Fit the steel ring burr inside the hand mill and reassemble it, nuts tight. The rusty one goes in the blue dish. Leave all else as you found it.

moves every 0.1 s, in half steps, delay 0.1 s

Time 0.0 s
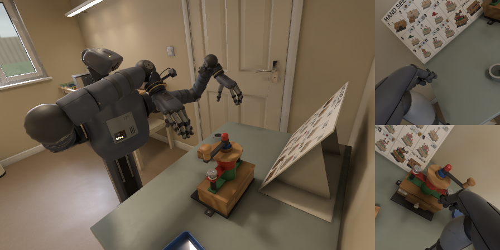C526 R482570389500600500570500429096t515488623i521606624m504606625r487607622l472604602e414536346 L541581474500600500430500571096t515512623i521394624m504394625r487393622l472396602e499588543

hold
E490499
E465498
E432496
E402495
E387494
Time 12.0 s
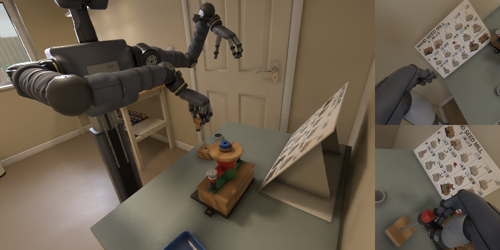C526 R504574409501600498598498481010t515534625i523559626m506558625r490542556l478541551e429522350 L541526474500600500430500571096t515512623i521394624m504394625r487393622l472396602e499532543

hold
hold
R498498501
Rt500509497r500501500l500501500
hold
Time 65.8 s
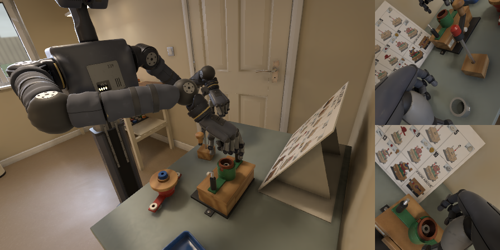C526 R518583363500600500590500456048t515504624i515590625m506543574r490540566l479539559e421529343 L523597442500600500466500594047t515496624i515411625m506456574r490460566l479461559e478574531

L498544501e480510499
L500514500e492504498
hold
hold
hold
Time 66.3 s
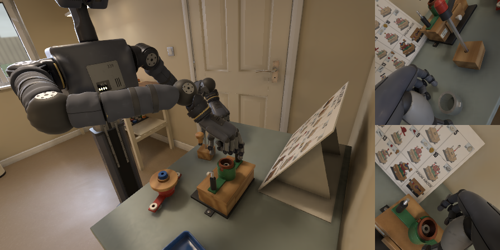C526 R518583363500600500590500456048t515504624i515590625m506543574r490540566l479539559e421529343 L523605443500600500466500594047t515496624i515411625m506456574r490460566l479461559e475575531

hold
R500500500
R501502497
hold
R500500500
hold
R498500501t500504500i500495500 L500502500t500495500i500505500
R498510501i500494500 L499512498i500506500
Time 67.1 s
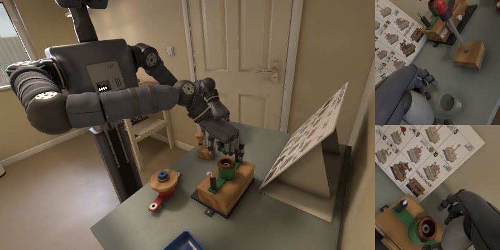C526 R518583363500600500590500456046t515505624i515588625m506543574r490540566l479539559e421529343 L523605443500600500466500594046t515495624i515412625m506456574r490460566l479461559e475575530

R498522501498498501500t500504500i500494500 L499522498t500495500i500506500
R500526500t500504500i500495500 L497526499501500502500t500496500i500506500
R500524500t500504500i500495500 L498524501t500496500i500505500
R500518500t500504500i500495500 L500518500t500496500i500505500
R498512501t500504500i500495500 L500512500t500496500i500505500
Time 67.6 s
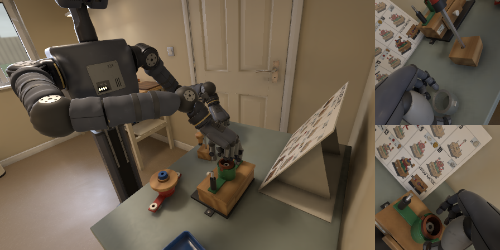C526 R518589363500600500590500457035t515511624i515579625m506543574r490540566l479539559e421532344 L523610442500600500466500594034t515487624i515422625m506456574r490460566l479461559e473577530

Rt500503500i500495500 Lt500496500i500505500
R500502500t500504500i500495500 L500502500t500496500i500505500
Rt500504500i500499500 Lt500496500i500499500
Rt500504500i500501500 Lt500496500
Rt500504500 Lt501497500i501505500
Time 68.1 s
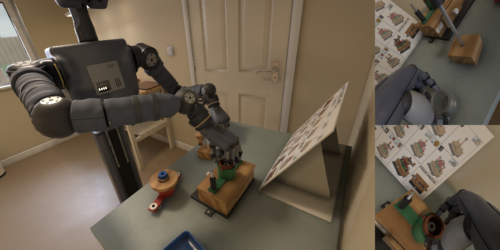C526 R518590363500600499590500457028t515517624i515576625m506543574r490540566l479539559e421532344 L523611442500600500466500594028t515483624i515424625m506456574r490460566l479461559e473577530

Rt500505500 Lt501493499i501510499m500500497r500500498l500500498
Rt500505500 Lt501491498i501512498r500500497l501500497
Rt500502500i500497500 Li501510498m500500497
Rt501506499i501493499m500500498r500500499l500501499 Lt501489498i501511498m500500497r500500497l501499498
Rt501510498i501489498m500500497r500500497l501500497 Lm500500497r500500497l500500498
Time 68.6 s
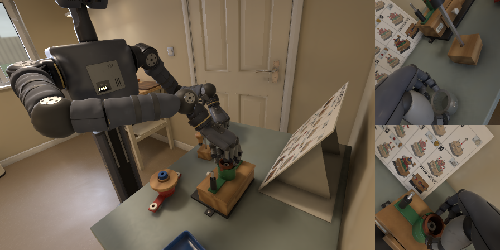C526 R518590363500600499590500457025t515519625i515576625m506543573r490540566l478539559e421532344 L523611442500600500466500594026t515482624i515427625m506456570r490460563l479460556e473577530

Rm500500497l501501497 Lm500500497l500500498
Rt501510498i501490499m500500497r500500497 Lm500500497r500500497l500500498
Rm500500497r500500497l501501498
Rm500500497l500500498 Lm500500497r500499497l500499498
Rm500500497r500500497l500500498
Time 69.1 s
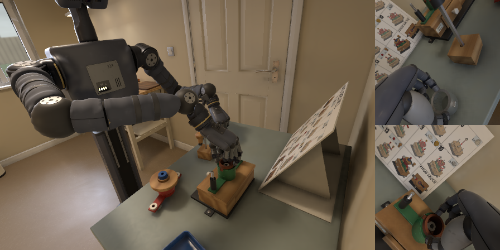C526 R518590363500600499590500457024t515520624i515575625m506543568r490540561l479540555e421532344 L523611442500600500466500594026t515482624i515427625m507456566r491460558l479460553e473577530

hold
Rm500500497r500501497l500501498 Lt500490499m500499498r499499499l500499499
R500498500 L500494500
R500482500 L500470500
R500462500m500501498r500501499l500501499 L500442500t501489499r500499499l500500499
R500444500 L499408498
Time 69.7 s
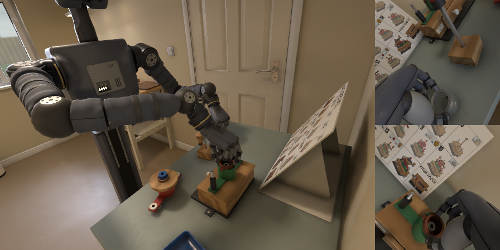C526 R518589363500600499590500457024t515520624i515575625m506544564r490541557l478541552e421531343 L523609442500600500466500594026t515482624i515427625m507455563r490458557l478458552e474576530

R498440497 L499386491500498500500
R494444473r500501499 L497390466500488500500
R491460443 L496412436500476500500e574500434
R489494414 L494444403500462500500e570518396
R486528399 L494470382500452500500e560530362
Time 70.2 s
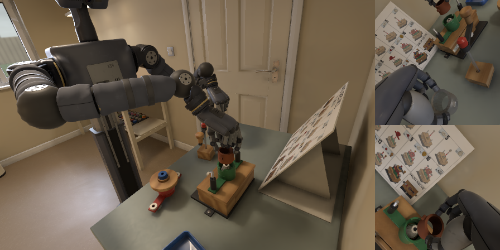C526 R517575358500600499590500457025t515520624i515575625m506545563r490542556l478542551e419524340 L522584436500600500458500591026t515482625i515427625m507455563r490458556l478458551e489572524

R477548397 L493484373500448500500e544534341
R470550400 L491486371500446500500
R458548408 L490486372499446498500
R446550416 L490486372499448498500
R435552423 L490486372499448498500
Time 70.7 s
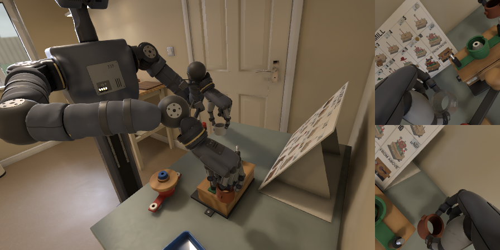C526 R511586332499600500590500457025t515520624i515575625m506545563r490543556l478542551e409529333 L521579403499600500421499562026t515482625i515427625m507455563r490458556l478458551e499579483

R428552428 L490488372499448498500
R424550435 L490490372500448500500e488452362
R425548444 L491494381500452500500e485442376
R435540457 L496510414499464498500
R451528470 L497530452499480498500
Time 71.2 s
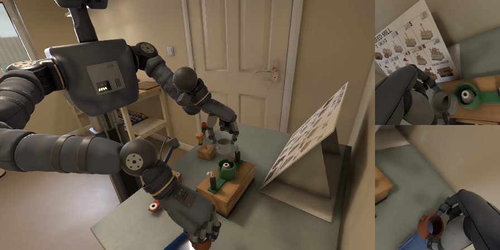C526 R491601312500600500590500457025t515520624i515575625m506545563r490543556l478542551e389536326 L518577367500600501401500516026t515482625i515427625m507455563r490458556l478458551e493568440

R471514486 L501526483
L502510499498498501500
hold
hold
hold
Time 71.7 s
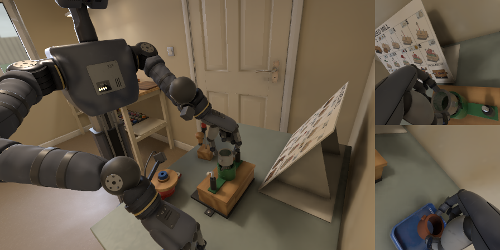C526 R486604309500600499590500457025t515520624i515575625m506545563r490543556l478542551e386536325 L518581363500600500400500510026t515482625i515427625m507455563r490458556l478458551e491568438

hold
R500508500 L500504500498494501500
R500518500502502499500 L503508501498490504500
R500524500 L502512499498488504500
R500520500 L500516500498490501500
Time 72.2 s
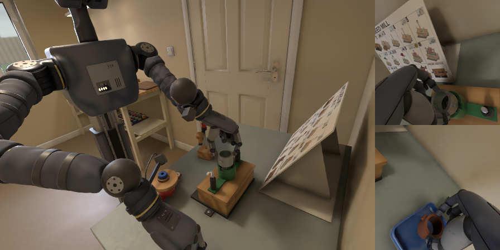C526 R486606309500600500590500456025t515520624i515575625m506545563r490543556l478542551e386537326 L518582363499600499400499506026t515482625i515427625m507455563r490458556l478458551e491568438

R501514502 L498518501
R499508503 L498520501
L500518500
L498514501
L498508501500506500500
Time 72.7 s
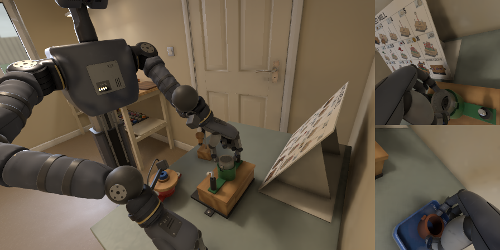C526 R486610309500600500590500456025t515520624i515575625m506545563r490543556l478542551e387539327 L518587363498600499400498502026t515482625i515427625m507455563r490458556l478458551e489570438

Rt499510498 L500502500500512500500
L500500500500518500500
L500498500500518500500
L501500502500508500500
Rt502509499 L498502501500496500500
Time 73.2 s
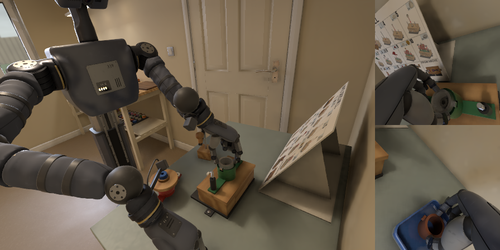C526 R486610309500600500590500456025t514520624i515575625m506545563r490543556l478542551e387539326 L519588363498600499401498514026t515482625i515427625m507455563r490458556l478458551e490571441

L498504501500490500500
L498504501500492500500
hold
R500500500
hold
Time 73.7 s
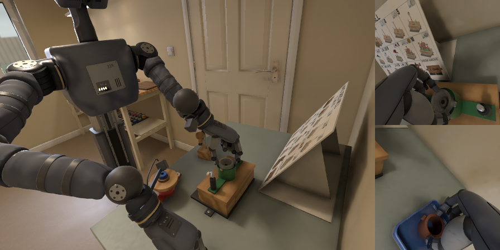C526 R486610309500600500590500456025t515520624i515574625m506545563r490543556l478542551e387539326 L518589363498600499400498509026t515482625i515427625m507455563r490458556l478458551e489572440

hold
Rt500508499i501493499 L500502500t500492499i501508499
Rt500503500i500498500 Lt500497500i500503500
Rt500499500i500501500 Lt500501500i500499500
Rt500498500i500502500 Lt500502500i500498500
Rt500497500i500503500 Lt500503500i500496500
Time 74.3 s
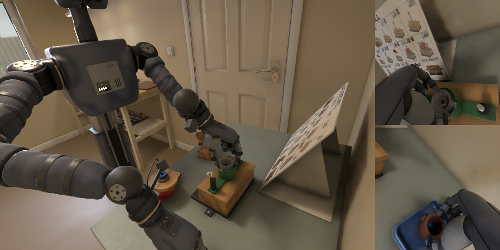C526 R486610309500600500590500456027t515518625i515576626m506545563r490543556l478542551e387539327 L518589363498600499400498509028t515484625i515426625m507455563r490458556l478458551e489572440

Rt500496500i500503500 Lt500504500i500496500
Rm500499502r500499502l500499501 Lt500503500
Rm500499506
R500496500m500498507r500498506l501498505 L500496500t501500500i500499500m500501503r500501502l500501501
R499478503m500500506r500499504l500500504 L497476499t500499500m500501507r500503503l501503503
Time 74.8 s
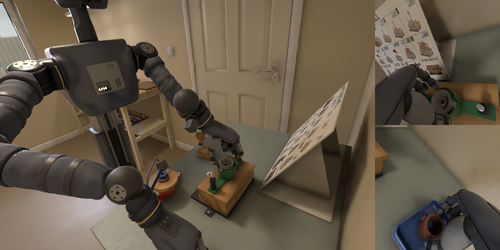C526 R486610309500600500590500456032t515514625i515579626m506543567r490541558l478541552e387539326 L518590363498600499400498508034t515487625i515422625m507455563r490458556l478458551e489572440

R497462509502500499500m500501505l500499503 L490456499497502499500m500502507r500501506l501502505
R487470535510500493500m500501504r500500502l500500502 L468450499489516502500m500500506r500501504e507498507
R473490564519500490500 L445458503481528503500m500500504r500500503l500500502e503516527
R452500583521500491500r500500502l501500502 L419464523479532504500m500500503r500500502l500500502e502528542
R439498589517498493500r500500502 L401468542482528505500r500500502e518520553
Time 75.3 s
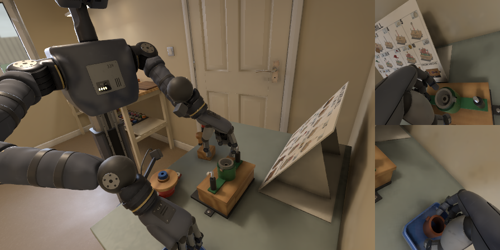C526 R482605318505599509590499456032t515514625i515579626m506544574r490540563l478540557e377538324 L510579363496599490402498522033t515486625i515421625m507457573r490460562l478461556e490573444

R430498590514498493500r500500502l500500502 L393472556485522503500m500500501r500500502l500500502e538502554
R427498589513500494500 L393480564488518503500r500500502e531500547
R425498586511500495500 L397496566489518505500r500500502l501500502e513512544
R430502580509500496500 L406520560491518504500e494528549
R449518558508500497500 L431560544495512503500e482538560
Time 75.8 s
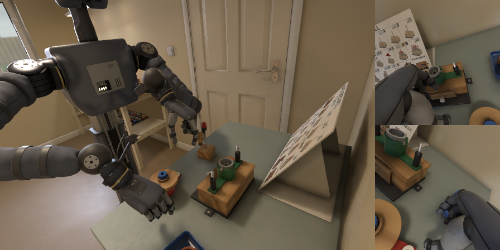C526 R465604340511598519590499456032t515514625i515579626m506544574r490540565l478540560e361540324 L485574376491597479408500539033t515486625i515421625m506457574r490460565l478461559e495575455

R473532532 L461598524e478538568
R492526513 L485618510e472538574
R499512503503500501500 L497618502e470532568
L500600500
L498576501
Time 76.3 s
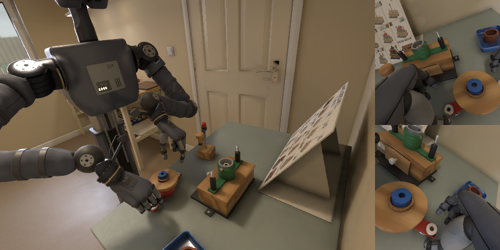C526 R458609348512597523590500456032t515514625i515579626m506544574r490540566l478540560e355543326 L475601382489597477410500544033t515486625i515421625m506457574r490460566l479461559e488585474

L500540500
L500514500
hold
hold
R499510503t500504500i500496500 L501510502t500496500i500504500
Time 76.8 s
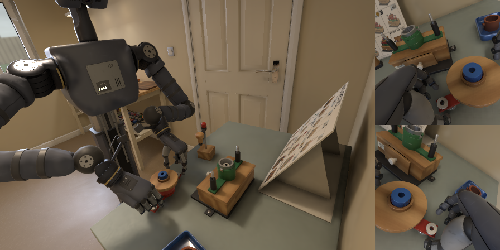C526 R458609348512596523590500456032t515514625i515579626m506544574r490540566l478540560e355543326 L474609382489597477410500544033t515486625i515421625m506457574r490460566l479461559e487586476

R499522503t500505500i500495500 L501520502t500495500i500505500
R501528502t500505500i500495500 L501526502t500495500i500505500
R500524500t500505500i500495500 L501524502t500495500i500505500
R500518500498500501500t500505500i500495500 L500518500t500495500i500505500
R500512500t500504500i500495500 L500510500t500495500i500505500
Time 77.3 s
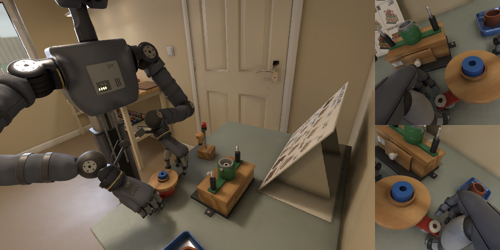C526 R458614348512597523590500456022t515520625i515572626m506544574r490540566l478540560e356546327 L475614383489597477410500544023t515480625i515428625m507457574r490460566l479461559e486587479

Rt500505500i500494500 L500504500t500495500i500505500
Rt500505500i500494500 Lt500495500i500505500
Rt500505500i500494500 Lt500494500i500505500
Rt500505500i500494500 Lt500494500i500501500
Rt500504499i500496499 Lt500499500i500502500
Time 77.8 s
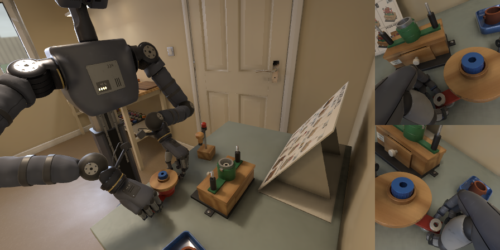C526 R458615348511597523590500456013t515527625i515565626m506544574r490540566l478540560e356546327 L475615382489597477410500544012t515473625i515434626m507457574r490460566l479461559e486587479

Rt500510497i501490496m500500498r500500499l501500498 Lt500493498i501508498r500500499l500500499
Rt501516495i502484494m500500497r500500497 Lt501487496i502515496m500500497r500500497l500500498
Rt502518494i503483494m500500497l501500497 Lt502482494i503519494l500500497
R500496500m500500497r500500497 L500496500m500500497r500500497
R500474500m500500497r500500497l500500498 L500476500i503518494m500500497r500500497l501499497
R500448500t501517495m500500497l500500498 L500448500m500500497r500500497e513492484
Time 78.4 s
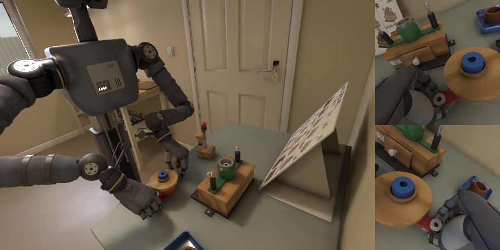C526 R458615348511597523590500456010t516528624i516564625m506544570r491540562l479540556e355545327 L475614383489597477410500544010t515471624i515435625m507457570r490460562l479461556e486587478

R500420500m500500497r499500497l500500498 L500420500m500500497r500500497l501499498e519488471
R500402500 L500402500m500500497r500500497l500500498e518486459
R501392502m500500497r500501497l500501498 L500392500e516484448
R506392501 L504392499500502500500m500500497r500499498l500500498e517478443
R523398499501502502500m500500497r500501498l500501498 L525400498500504500500e527472451
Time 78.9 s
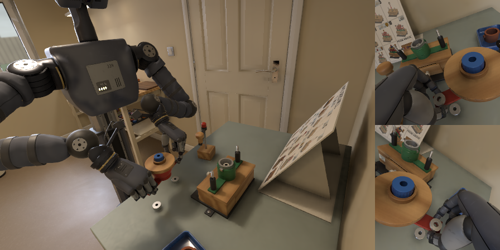C526 R458592348512597523590500455010t515528624i516564625m506544565r490541558l478540553e354534323 L475591382489597477410500544010t515471624i515435625m507457566r490460558l479460553e491583467

R545410499501504502500 L552410495500506500500e537466466
R570436501500510500500 L584436492500510500500m500499498r499499499l500499499e547464498
R588462502500514500500m500501499r500502499l500501499 L607462491500514500500e553464525
R598480502500516500500 L616480490500516500500e550466539
R600486503500516500500 L616486490500516500500m500499500r500498499l500499500
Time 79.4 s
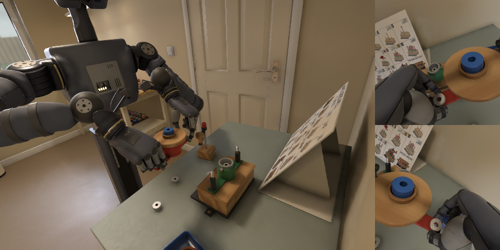C526 R474574348513597522586500448011t515528624i516564625m506545563r490542556l478542551e373530322 L494574381487597478414500552010t516471624i515435625m507456563r490458557l478459551e502574468

R598488502500516500500 L616488490498514501500
R595492502499516498500 L613492490498514501500
R595506502499516498500 L610506489499516498500
R586526503499514498500 L602524490499514498500
R559546502 L568544493497508499500
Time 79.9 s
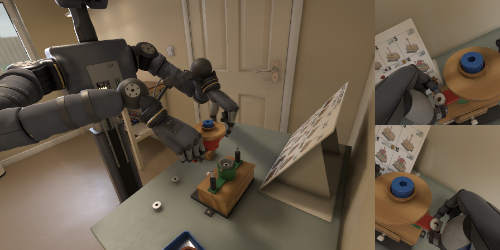C526 R500573348516597520577501437011t515528624i516564625m506545563r490543556l478542551e398531328 L524573378483597480423500564011t515471624i515435625m507455563r490457556l478458551e510566474

R527556501499504498500 L529552497
R504538499 L503536501
R497514499 L496512501
hold
hold
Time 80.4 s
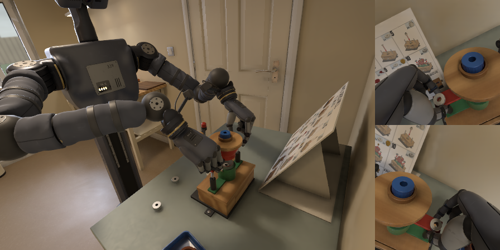C526 R506582348517597519575500434011t515528624i516564625m506545563r490543556l478542551e401535331 L531582377483596480424500565011t515471624i515435625m507455563r490457556l478458551e509568476

hold
hold
hold
L497500499
L497500499
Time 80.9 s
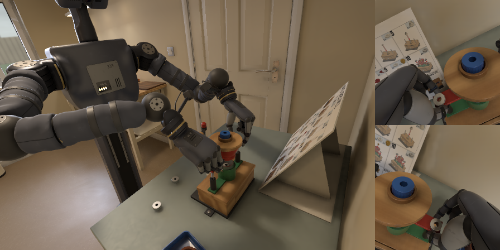C526 R506582348517597519575500434011t515528624i516564625m506545563r490543556l478542551e401535331 L531582377483596480424500565011t515471624i515435625m507455563r490457556l478458551e509568476

hold
hold
R500504500500498500500 L498502501502500499500
R500510500502498499500 L498508501
R500516500 L498514501
R500516500 L500516500
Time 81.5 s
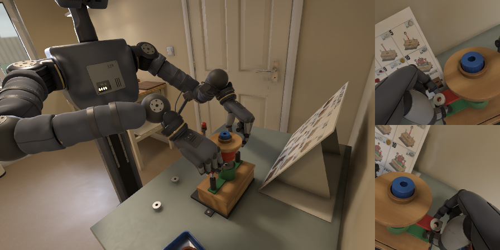C526 R506584348517596520576500435011t515528624i516564625m506545563r490543556l478542551e401536331 L530583377483597480424500565011t515471624i515435625m507455563r490457556l478458551e508569477

R499516503 L500516500
R499516503 L500516500
R500514500 L498514501
R500514500 L498512501
R498514501 L500512500
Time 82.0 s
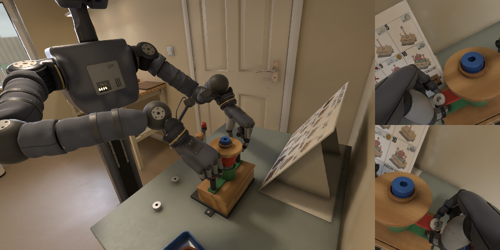C526 R506588348517596520576500435011t515528624i516564625m506545563r490543556l478542551e401538332 L530588377483597480424500565011t515471624i515435625m507455563r490457556l478458551e507570478

R498512501 L500512500
hold
L498502501
hold
hold
R500502500 L500502500
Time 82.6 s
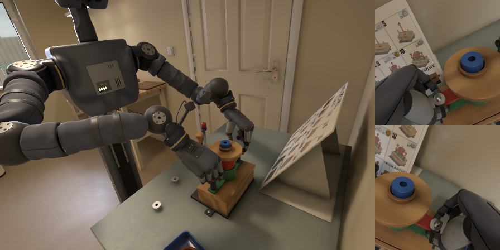C526 R506590348517596520576500435011t515528624i516564625m506545563r490543556l478542551e401539332 L531590377483597480424500565011t515471624i515435625m507455563r490457556l478458551e506571478

R500504500t503517495 L500504500
hold
hold
hold
R498500501t501509498i501491498 Lt501491498i501509498
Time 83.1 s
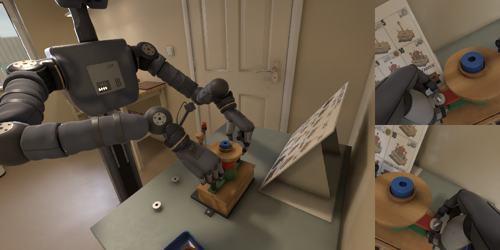C526 R506591348517596520576500435011t516528624i516564625m506545563r490543556l478542551e401539332 L531590377483597480424500565011t515471624i515435625m507455563r490457556l478458551e506571478

Rt499500500i500499500 Lt500501500i500501500
Rt500498500i500501500 Lt500502500i500499500
R500500500t500497500i500502500 Lt500502500i500497500
Rt500497500i500503500 Lt500503500i500496500
Rt500493500i500508500m500499503r500499502l500499501 Lt500507500i500493500m500501503r500501502l500501501
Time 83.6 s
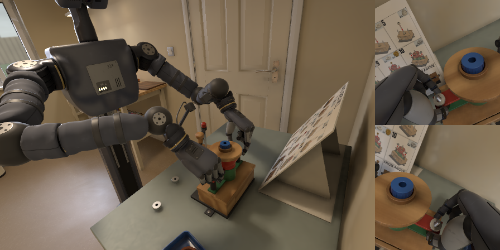C526 R506591348517596520576500435016t516525624i516567626m506545563r490543556l478542551e401539332 L531590377483597480424500565016t515474624i515432626m507455563r490457556l478458551e506571478

Rt500492500i500510500m500499507r500497503l501498505 Lt500510500i500491500m500501506r500500504l500500503
Rm500498507r500498506l500499503 Lm500500506r500501504l500501503
Rm500500506r500499504l501498503 Lm499500506r500503504l501502506
Ri499501500m500500505l501498503 Lm499501505r500503504
Ri499501500r500500502 Lm500501504r500501505l500500503
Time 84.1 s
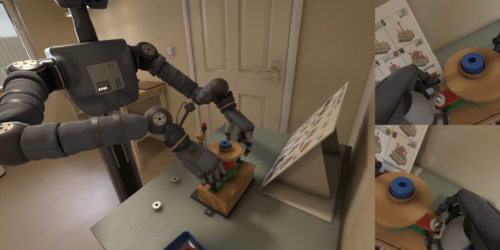C526 R506591348517596520576500435028t515517624i515577626m506543572r490540562l479539556e401539332 L531590377483597480424500565029t515484624i515423626m506456572r490460562l479461557e506571478

Ll500500502
R500486500r500500502l500500502 L498486501r500500502
R500460500r500500502 L498462501m500500501r500500501
R487454492500496500500r500500502 L496432501
R466476477500490500500r500500502l500501501 L488406501
